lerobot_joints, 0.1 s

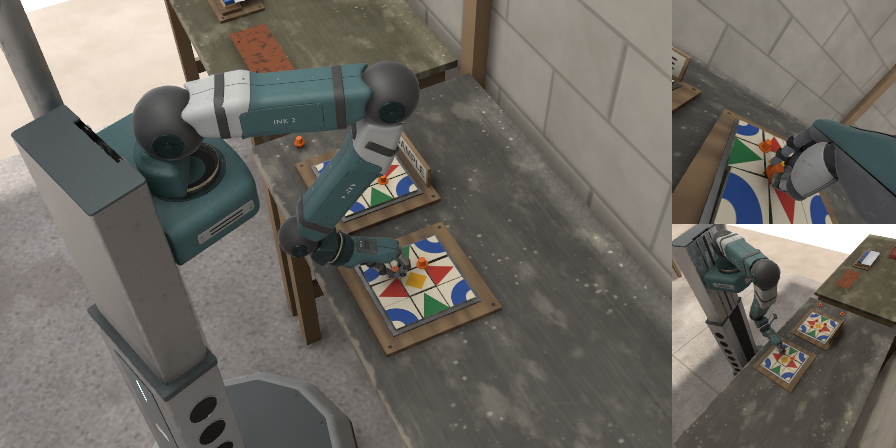R joints 37 82 133 -90 9, 345 -191 49, 31 -12 -94, 68 -67 31, 2, tips 12 38 123, 25 58 127, 6 52 124. Torso joints 846. Base. Camera -341 -928 1340, 40 53 -75, 74 -67 -7
{"j1.pos": 37.1, "j2.pos": 81.9, "j3.pos": 133.2, "j4.pos": -90.3, "j5.pos": 8.6, "grip.pos": 2, "thumb_x.pos": 12.4, "thumb_y.pos": 38.4, "thumb_z.pos": 123.0, "index_x.pos": 25.2, "index_y.pos": 58.4, "index_z.pos": 126.8, "middle_x.pos": 5.6, "middle_y.pos": 51.8, "middle_z.pos": 123.9, "t1.pos": 846.3, "forward.pos": 0.0, "left.pos": 0.0, "turn_left.pos": 0.0}

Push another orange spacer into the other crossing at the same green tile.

{"j1.pos": 37.0, "j2.pos": 81.9, "j3.pos": 133.2, "j4.pos": -90.4, "j5.pos": 8.3, "grip.pos": 0, "thumb_x.pos": 13.6, "thumb_y.pos": 43.1, "thumb_z.pos": 121.5, "index_x.pos": 23.3, "index_y.pos": 51.7, "index_z.pos": 124.4, "middle_x.pos": 6.6, "middle_y.pos": 52.9, "middle_z.pos": 123.9, "t1.pos": 846.3, "forward.pos": 0.0, "left.pos": 0.0, "turn_left.pos": 0.0}
